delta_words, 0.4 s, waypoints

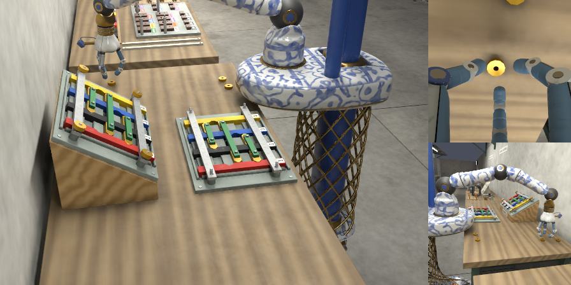R -389 733 1765, -5 100 2, 27 0 96, 41, tips 0 -29 147, 25 14 147, -25 14 147. Base. Camera 784, 0 51 86, 100 0 0

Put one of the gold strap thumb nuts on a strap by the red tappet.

R right 6 up 1 near 4 tipnear 2 cw 4 tipright 3 open 1t500500500i500500500m500500500 B500500500
